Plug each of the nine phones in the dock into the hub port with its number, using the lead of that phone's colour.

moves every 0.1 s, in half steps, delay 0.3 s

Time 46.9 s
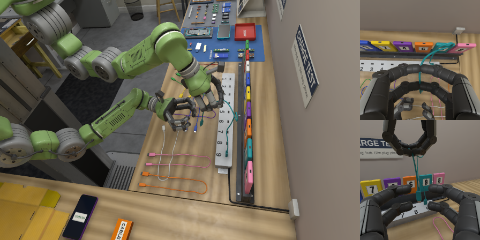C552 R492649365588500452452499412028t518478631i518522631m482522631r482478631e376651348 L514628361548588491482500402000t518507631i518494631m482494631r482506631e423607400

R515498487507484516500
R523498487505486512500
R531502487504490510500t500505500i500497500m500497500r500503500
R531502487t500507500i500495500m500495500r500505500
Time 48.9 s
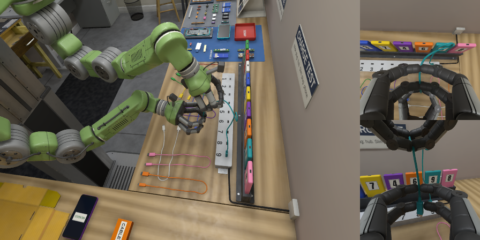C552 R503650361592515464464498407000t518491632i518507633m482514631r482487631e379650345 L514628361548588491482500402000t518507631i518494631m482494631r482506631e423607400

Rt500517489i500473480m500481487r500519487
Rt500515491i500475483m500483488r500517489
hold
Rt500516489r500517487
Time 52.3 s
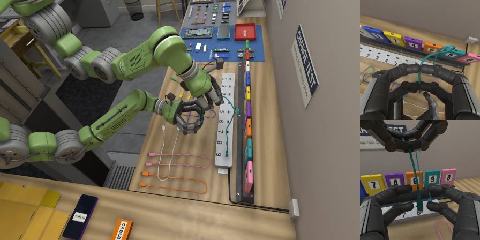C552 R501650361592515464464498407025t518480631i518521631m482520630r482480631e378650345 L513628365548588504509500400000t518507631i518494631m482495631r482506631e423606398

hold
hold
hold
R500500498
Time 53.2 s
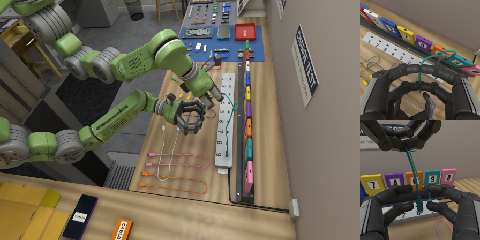C552 R502650361592515464464498407022t518482631i518519631m482518630r482481631e378650345 L513628367546587514528500404000t518507631i518494631m482495631r482506631e424605396

Rt500503500i500495500m500495500r500505500
Rt500503500i500495500m500498500r500502500
Rt500504500i500495500m500501500r500500499
Rt500504500i500495500r500500499
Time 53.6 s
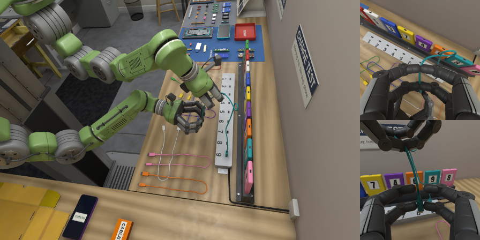C552 R502650361592516464464498407012t518486631i518514631m482513631r482486631e378650345 L513628367546587514528500404000t518507631i518494631m482495631r482506631e424605396

Rt500504500i500495500m500500499
Rt500504500i500495500
Rt500505500i500494500
Rt500505499i500494499
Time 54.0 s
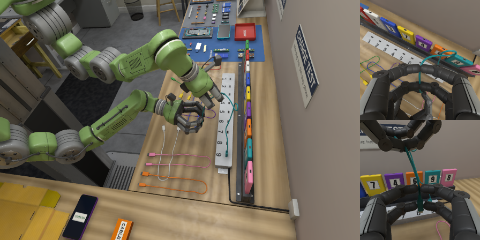C552 R502650361592515464464498407001t518490631i518508631m482514631r482487631e378650345 L513628367546587514528500404000t518507631i518494631m482495631r482506631e424605396

Rt500505496i500492495m500493497r500507497
Rt500514488i500479483m500480487r500521487
Rt500522480i500469470m500470476r500530476
Rt500523480i500468468m500469473r500531473
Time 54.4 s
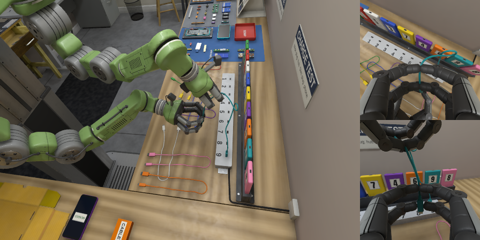C552 R502650361592515464464498407000t518492633i518506633m482513631r482487631e378650345 L513628367546587514528500404000t518507631i518494631m482495631r482506631e424605396

Rt500521482i500469470m500469475
Ri500469471m500470477r500530475
R498498500
hold
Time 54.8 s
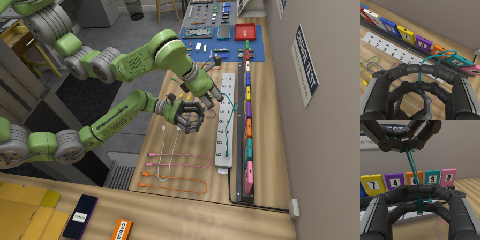C552 R502650361592515464464498407000t518495629i518504630m482510628r482490629e378650345 L513628367546587514528500404000t518507631i518494631m482495631r482506631e424605396

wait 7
Lt500496497i500508496m500508496r500492496
Lt500508504i500493504m500492504r500508504
Lt500526509i500474509m500473509r500527509
Lt500532509i500467509m500466509r500533509
Li500473506m500471506r500526506
Li500486502m500486502
Li500495500
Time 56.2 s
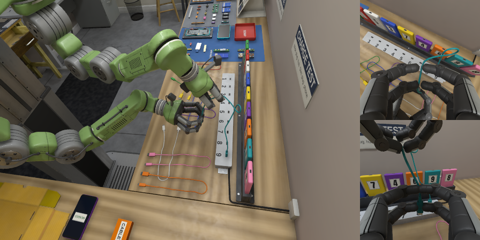C552 R502650361592516464464498407000t518495629i518504630m482510628r482489629e378650345 L513628367547587514528500404004t518511634i518491634m482491634r482510633e424605396

hold
hold
hold
hold
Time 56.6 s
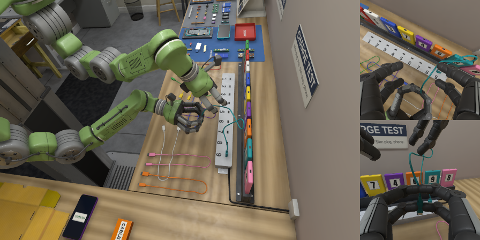C552 R502650361592516464464498407000t518495629i518504630m482510628r482489629e378650345 L513628367546587514528500404063t518540642i518460642m482460642r482540642e424605396

hold
R504494492500498498500 L501496514498496500500
R517486479500496496500 L506490536494490502500
R530476463498494494500 L505488562490480504500
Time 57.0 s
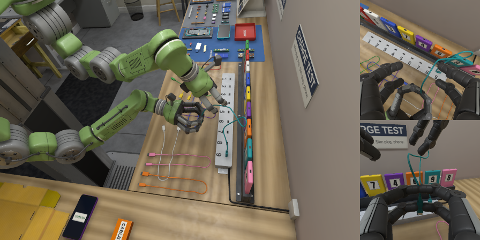C552 R502650361592516464464498407000t518495629i518504630m482510628r482489629e378650345 L513628367546587514528500404064t518540641i518460641m482460642r482540642e424605396

R544466448498492492500 L500490586486472507500
R551460438498490490500 L482504595480462511500
R555458434497488488500 L460524590477452515500
R557458431497488488500 L443540579475446519500
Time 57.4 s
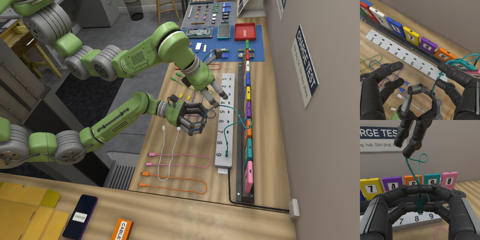C552 R506647357593513466466499406000t518495629i518504630m482510628r482489629e379649344 L513627374544589514535497407064t518540641i518460641m482460642r482540642e425605400

R559464431499488488500 L435550567477444521500
R565474439500490490500 L431554563479442523500
R572494449498490492500 L429556561481442523500
R566506463498492492500 L431556563483444523500
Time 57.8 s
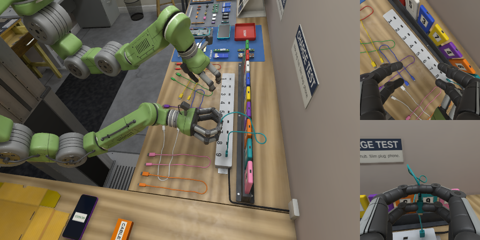C552 R518639344596506474474499404000t518495629i518504630m482510628r482489629e384648340 L506631393531594511564487424064t518540641i518460641m482460642r482540642e422608410

R551514480500494494500 L433556561485448525500
R530512493 L440548553489458522500
R510506498 L452536540493468518500
L467522523497480512500
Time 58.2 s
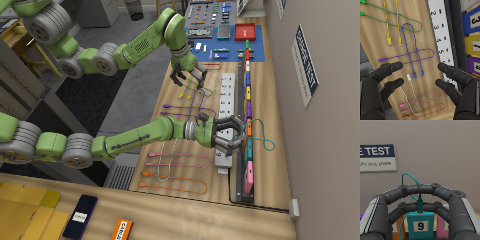C552 R533636333598499480480500402000t518495629i518504630m482510628r482489629e395645337 L491643406514599505590490458064t518540641i518460641m482460642r482540642e415614419

L484510511
hold
R500500500
hold
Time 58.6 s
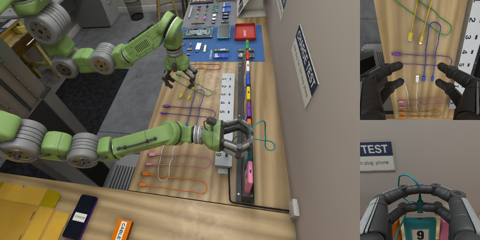C552 R537638332598498481481500402000t518495629i518504630m482510628r482489629e399644336 L482651414501600500598499481064t518540641i518460641m482460642r482540642e409616424

hold
hold
L496498498
R496496498 L496498498
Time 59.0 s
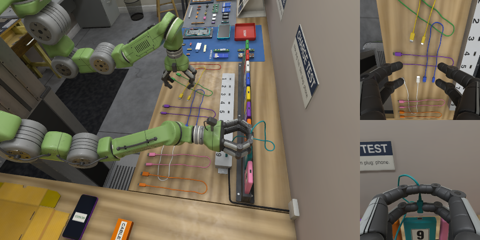C552 R538638332598498481481500402000t518495629i518504630m482510628r482489629e399644336 L481652414500600500598500482064t518540641i518460641m482460642r482540642e409616424

L496498498
hold
hold
hold
R498504500498498500500
